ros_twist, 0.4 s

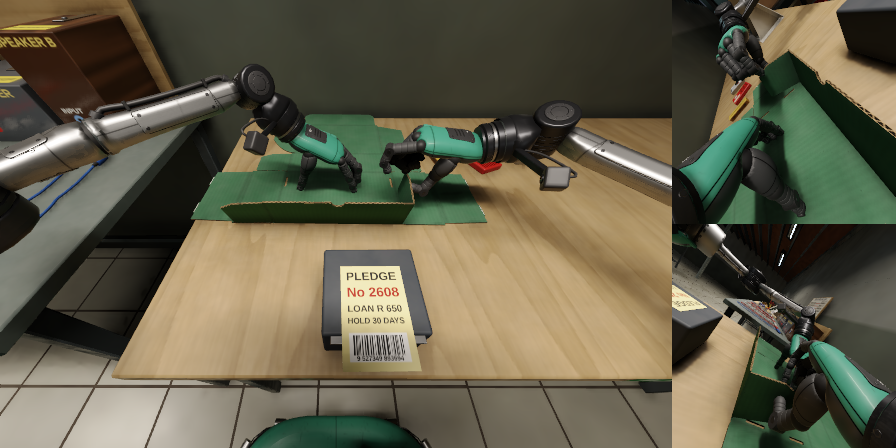R 553 -106 72, 6 58 -81, 9 81 58, 28, tips 16 17 106, 16 77 108, 6 43 74, -10 40 66, -21 39 59. L 610 18 13, 8 -3 -100, 0 100 -3, 96, tips 11 13 122, 21 -103 125, 3 -104 124, -12 -104 122, -28 -102 103. Base. Head 0 30. Camera 234 0 331, 65 0 -76, 0 -100 0

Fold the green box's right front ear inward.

right_twist: {linear: {x: -0.018, y: 0.101, z: -0.048}, angular: {x: 0.00, y: 0.00, z: 0.00}}
right_gripper: {position: 0.029}
right_thumb: {thumb_x: 0.000, thumb_y: 0.000, thumb_z: 0.000}
right_index: {index_x: 0.000, index_y: 0.000, index_z: 0.000}
right_middle: {middle_x: 0.000, middle_y: 0.000, middle_z: 0.000}
right_ring: {ring_x: 0.000, ring_y: 0.000, ring_z: 0.000}
right_little: {little_x: 0.000, little_y: 0.000, little_z: 0.000}
left_twist: {linear: {x: 0.000, y: 0.000, z: 0.000}, angular: {x: 0.00, y: 0.00, z: 0.00}}
left_gripper: {position: 0.086}
left_thumb: {thumb_x: 0.000, thumb_y: 0.000, thumb_z: 0.000}
left_index: {index_x: 0.000, index_y: 0.000, index_z: 0.000}
left_middle: {middle_x: 0.000, middle_y: 0.000, middle_z: 0.000}
left_ring: {ring_x: 0.000, ring_y: 0.000, ring_z: 0.000}
left_little: {little_x: 0.000, little_y: 0.000, little_z: 0.000}
cmd_vel: {linear: {x: 0.000, y: 0.000}, angular: {z: 0.000}}
head: {pan: 0.00, tilt: 0.00}
